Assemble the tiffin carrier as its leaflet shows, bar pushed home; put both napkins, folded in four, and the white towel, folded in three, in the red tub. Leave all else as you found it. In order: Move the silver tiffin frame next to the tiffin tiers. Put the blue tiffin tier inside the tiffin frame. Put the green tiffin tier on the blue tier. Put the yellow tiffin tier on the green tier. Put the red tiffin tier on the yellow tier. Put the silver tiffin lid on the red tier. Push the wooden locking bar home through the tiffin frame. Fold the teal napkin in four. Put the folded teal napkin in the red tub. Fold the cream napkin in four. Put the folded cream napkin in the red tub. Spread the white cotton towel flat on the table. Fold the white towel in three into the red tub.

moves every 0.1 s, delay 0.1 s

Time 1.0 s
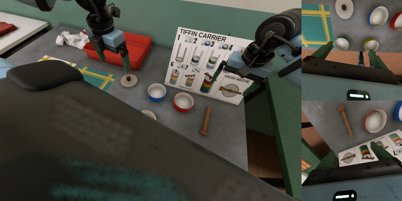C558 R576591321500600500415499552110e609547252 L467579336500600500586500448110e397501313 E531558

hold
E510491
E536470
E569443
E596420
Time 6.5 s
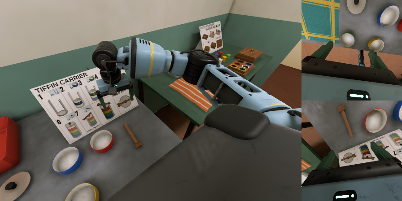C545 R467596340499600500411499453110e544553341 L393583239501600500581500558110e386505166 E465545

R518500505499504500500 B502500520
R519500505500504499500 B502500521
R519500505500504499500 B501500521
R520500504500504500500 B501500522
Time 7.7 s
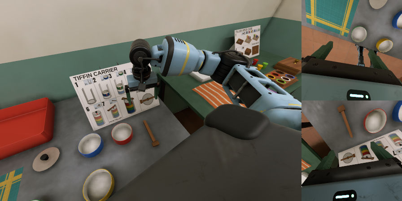C545 R494596345499600500404499472110e571554341 L393583239501600500581500558110e386505166 E465545

R524500500499505499500 B502500525
R524500500500505499500 B501499525
R523500500500505500500 B501499525
R524500500500505500500 B502500525
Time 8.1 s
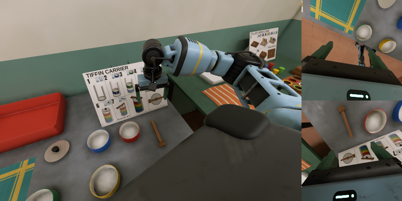C545 R505596345499600500402499480110e581553339 L393583239501600500581499558110e386505166 E465545

R524500499500505500500 B502500525
R522500499500505500500 B502500525
R523500499500505500500 B501500524
R523500498500504500500 B501500524
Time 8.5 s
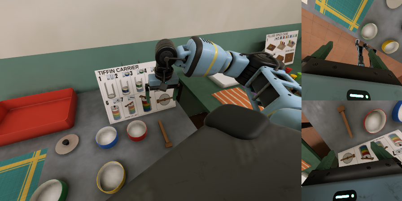C545 R515596345499600500401499487110e591553335 L393583239501600500581500558110e386505166 E465545

R522500497500504500500 B502500524
R521500498500505500500 B502499524
R521500498500505500500 B502499523
R521500497499504500500 B501500522
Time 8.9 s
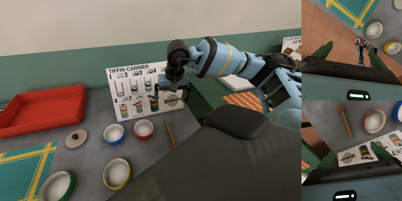C545 R523596344499600500400499493110e599552331 L393583239501600500581499558110e385505167 E465545

R521500496499504500500 B501500521
R519500495500504499500 B501500521
R519500496500504500500 B502500521
R518500497500504500500 B502500520
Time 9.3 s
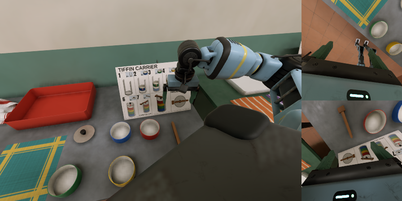C545 R533596342499600500400499500110e608550326 L393583239501600500581500558110e386505166 E465545

R517500497500504500500 B501500519
R517500496500504500500 B501500518
R516499495500503500500 B501500517
R515500495500503500500 B501499516
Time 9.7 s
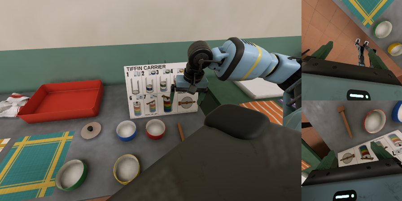C545 R539596341499600500400499505110e614549321 L393583239501600500581500558110e385505167 E465545

R514500496500503500500 B501499516
R513500497500503500500 B501500515
R512500496500503500500 B501500514
R510500496 B501500512
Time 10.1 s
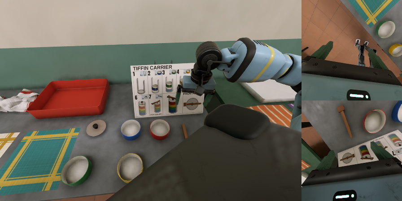C545 R545596339499600500400499510110e619547316 L393583239501600500581500558110e385505166 E465545

R510500497500502500500 B501500511
R510500497500502500500 B501500510
R508500497500502500500 B501500509
R507500497 B500500508
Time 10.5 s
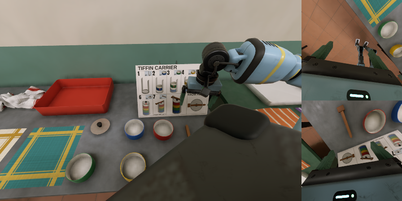C545 R550596338499600501401499513110e622546312 L393583239501600500581500558110e385505166 E465545

R506500498499501500500 B500500507
R505500498499502500500 B500500506
R504500499 B500500504
R502500499 B500500503
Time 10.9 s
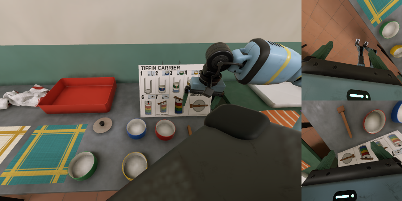C545 R552596337499600500401499515110e624545309 L393583239501600500581500558110e386505166 E465545

R501500499
hold
R501500500
hold
hold
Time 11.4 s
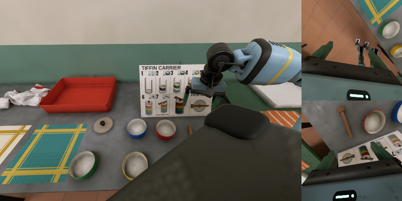C545 R553596337499600500401499515110e625545309 L393583239501600500581500558110e386505166 E465545

hold
R500498501500503500500
R499496503501506501496
R499494505502511501500
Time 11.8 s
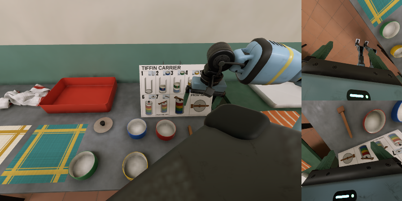C545 R553595337499600500402499518110e625545309 L393583239501600500581500558110e386505166 E465545

R499491507502515501494
R498489508502517502500
R498489508502518502497
R499489508502519502500
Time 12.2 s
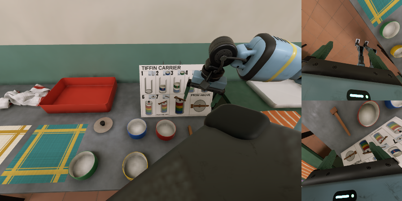C545 R552591340497600503408496539100e625544309 L393583239501600500581500558110e386505166 E465545

R499489508503519502497
R499489508503518502500
R498489508502518502497
R498489509502518502500
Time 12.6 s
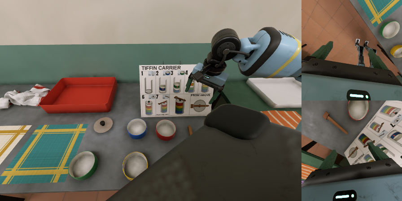C545 R552586343495600508423491563094e624544309 L393583239501600500581500558110e386505166 E465545

R499489509502519501497
R500489508502519501500
R499489508503518502496
R499489508503518502500
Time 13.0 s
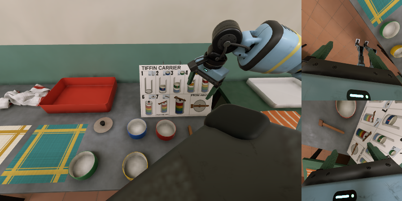C545 R551581347496599513447487584087e623544311 L393583239501600500581500558110e386505166 E465545

R499489509502519502497
R499490509502519502500
R499490510503518502497
R499491510503518502500
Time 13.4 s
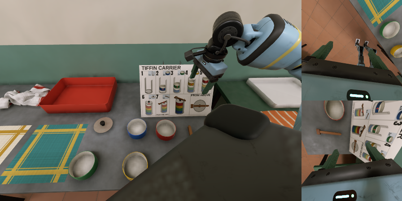C545 R551577351497598517469483594081e621545313 L393583239501600500581500558110e386505166 E465545

R499492510502518502500
R499492510502518502500
R499493509502518503496
R499494509501519504500
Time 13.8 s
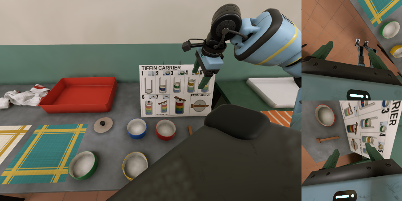C545 R550573355498598521500479598077e618545316 L393583239501600500581500558110e386505166 E465545

R499494509501519505500
R499495510502518505500
R499495510502517505496
R498496510501518505500
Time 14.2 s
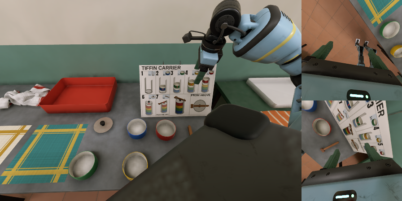C545 R550571360497597524528478593073e617545318 L393583239501600500581500558110e386505166 E465545

R498496510501518505500
R499497510501518505500
R499497510501518505497
R499497511501518505500
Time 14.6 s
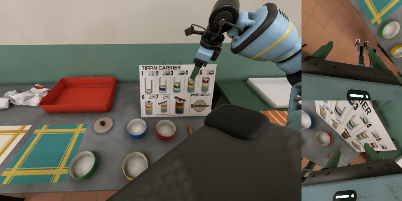C545 R549569363496597525551480584070e616545319 L393583239501600500581500558110e386505166 E465545

R499496511502518505500e498497503
R499496511502518505500
R499496511502518506496
R499498511501518506500
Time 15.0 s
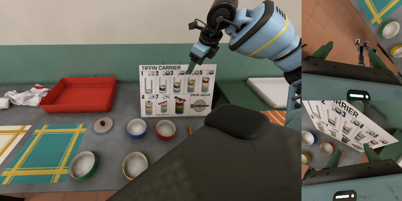C545 R549568368496596528574484566066e614545320 L393583239501600500581500558110e386505166 E465545

R499497511501518505500
R499497511501518505500
R499497511501518505497
R499498511501518505500
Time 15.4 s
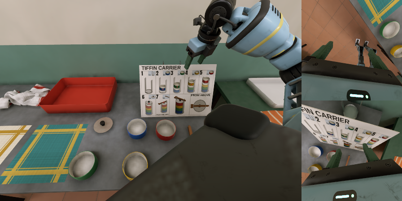C545 R548566373496595531591491540063e612545322 L393583239501600500581500558110e386505166 E465545

R499498511502517505500
R500498511502517505500
R500498512502517505495
R499499519502514504500
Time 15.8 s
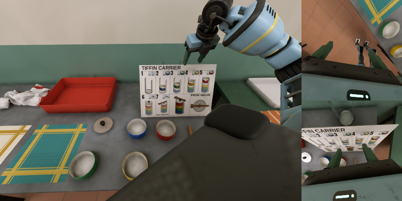C545 R548565378497594534599497515058e610546324 L393583239500600500581500558110e386505166 E465545

R498499527503510503496
R497501537505505502500
R498503544507502501497
R498505545507500500500e485501510
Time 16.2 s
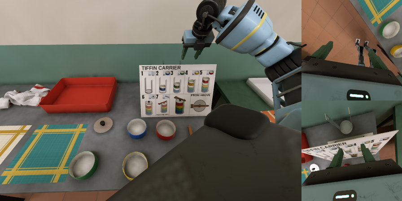C545 R547566391498592539600501505051e606547327 L393583239500600500581500558110e386505166 E465545

R498505542507499500500e486500509
R498503532505499500500
R499503520503500500500
R500501510
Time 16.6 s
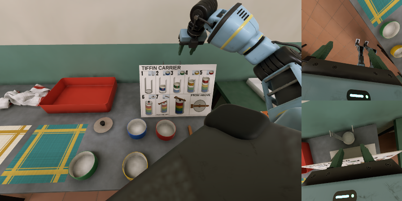C545 R546568407497589545600500505051e599547331 L393583239501600500581500558110e386505166 E465545

hold
R500499500501500500500
hold
R500501500
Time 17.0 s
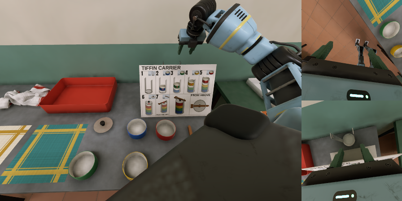C545 R546568408497588547600500505051e598547332 L393583239500600500581500558110e386505166 E465545

R501504503
R501508507500500499497
R502514514
R503520520500501500497
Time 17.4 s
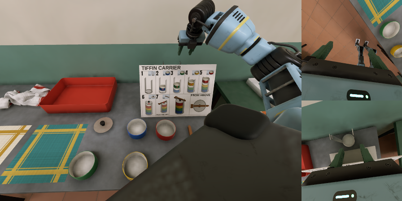C545 R547570410498588547600500505048e598548332 L393583239501600500581500558110e386505166 E465545

R503523522
R503524523501501500500
R503524522501502500500
R502525519
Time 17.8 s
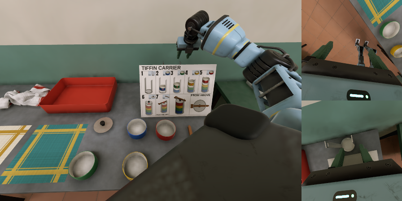C545 R548581421499588547600500502046e592551335 L393583239501600500581500558110e386505166 E465545

R501522516
R501520513
R501519511
R501520510
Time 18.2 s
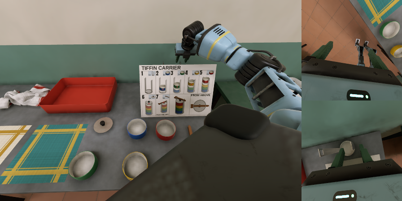C545 R549590427499588547600500502046e589554336 L393583239501600500581500558110e386505166 E465545

R500520510
R499518509
R500513507
R500509504
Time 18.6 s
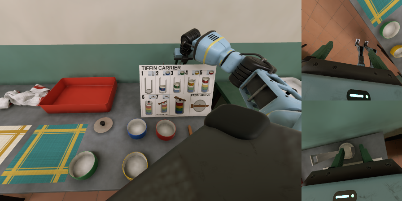C545 R549598431499588547600500502046e585557337 L393583239501600500581500558110e386505166 E465545

hold
hold
hold
R501500500500500500460
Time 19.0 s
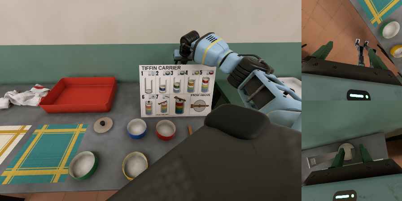C545 R549599431499588547600500502046e584557337 L393583239501600500581500558110e386505166 E465545

R500500500500500500460
R500500500500500500464
hold
hold
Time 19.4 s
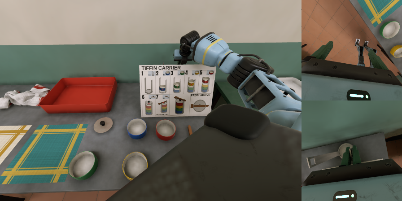C545 R549599431499588547600500502003e584557337 L393583239501600500581500558110e386505166 E465545

hold
hold
hold
R500496500
R500491500
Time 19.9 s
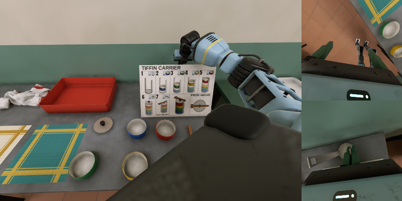C545 R549599431499588547600500502003e585557337 L393583239501600500581500558110e386505166 E465545

R500482500
R499475500
R499471499
R499471499
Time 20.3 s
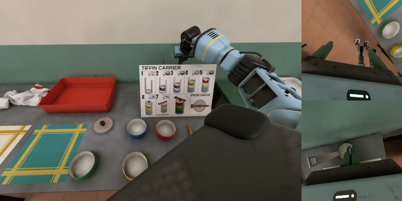C545 R549593431500588547600499502003e584555338 L393583239500600500581500558110e386505166 E465545

R499470499
R500469499
R500465498501500501500
R499460497
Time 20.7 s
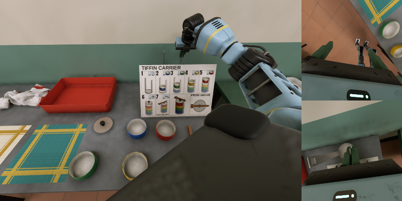C545 R549579431500588547600499502003e583549338 L393583239501600500581500558110e386505166 E465545

R499458497
R499458497
R500458496
R499458495
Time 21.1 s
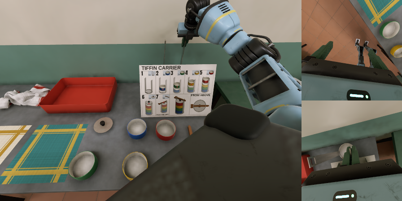C545 R549562429500588547600499502003e579541339 L393583239501600500581500558110e386505166 E465545

R500458495
R500458495501501501500
R500458495
R500458494
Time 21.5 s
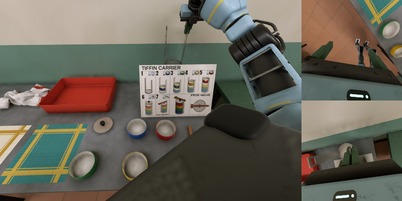C545 R549546428500588547600499502003e576534339 L393583239500600500581500558110e386505166 E465545

R500460494
R500462494
R500472495
R499482497
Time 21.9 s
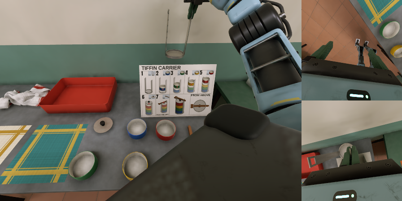C545 R549528425500588547600499502003e569522338 L393583239500600500581500558110e386505166 E465545

R500491499
hold
hold
R498499493
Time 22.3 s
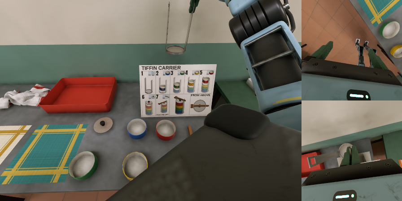C545 R549525424500588547600499502003e568520337 L393583239501600500581500558110e386505166 E465545

R496499486
R495499475
R493499465
R492499458e531513496
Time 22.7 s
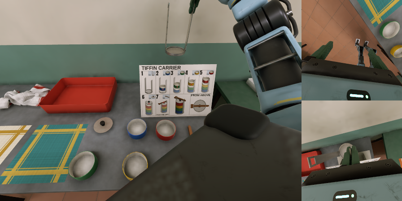C545 R548525419500588548600499502003e574524337 L393583239501600500581500558110e386505166 E465545

R492499456e529508494
R492499456e528500490 Le500500499
R491499456e526494488
R491501456e525493487
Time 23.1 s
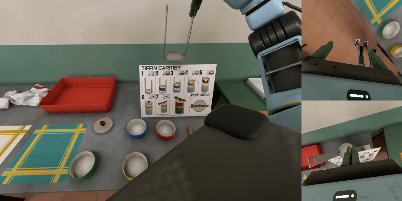C545 R544525398500588548600499502003e589527333 L393583239501600500581500558110e386505166 E465545

R490504457e522492487
R488510459499500501500e519496489
R487515461e512502494
R486519464e509504496
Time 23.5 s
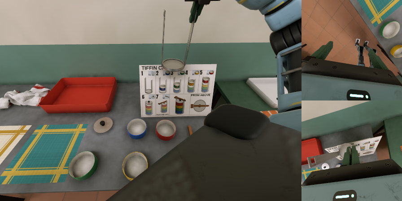C545 R540528382500588548600499502003e596525330 L393583239501600500581500558110e386505166 E465545

R486524467
R485525469
R485527470
R484528470
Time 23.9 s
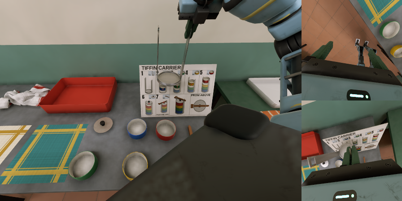C545 R534537368500588548600500502003e599528329 L393583239501600500581500558110e386505166 E465545

R485528471
R485527472
R486525474
R490518480
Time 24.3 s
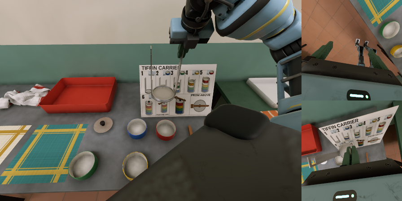C545 R527552354500588548600500502003e598531330 L393583239501600500581500558110e386505166 E465545

R494511487
R497504494
R499500498
hold
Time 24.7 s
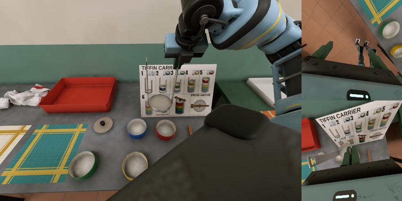C545 R525556349500588548600499502003e597532331 L393583239501600500581500558110e386505166 E465545

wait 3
R499499500 B500500499
R497499500500499501500 B500500498
R495499500 B500500496
R494498500500499501500 B500500495
